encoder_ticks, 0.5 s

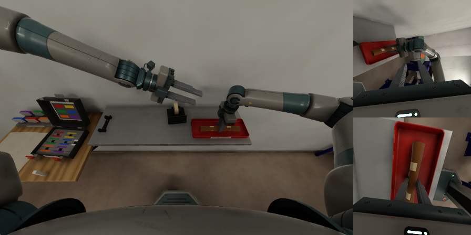R joints 75 50 -94 114 -105 80 -25, 531 -265 904, 0 0 -100, -100 0 0, 27. L joints 118 33 -127 126 60 8 -55, 483 -76 1194, 1 -92 -40, -1 -40 92, 38. Torso joints 794. Base. Head 0 52. Camera 132 -1 1512, 62 0 -79, 0 -100 0
2904,2622,981,3340,854,2960,1759,27,3388,2418,598,3483,2727,2144,1419,38,794,0,0,2048,2048,2635

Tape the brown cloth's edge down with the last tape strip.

2904,2621,981,3338,854,2960,1758,46,3387,2418,597,3482,2727,2145,1419,38,794,0,0,2048,2048,2635
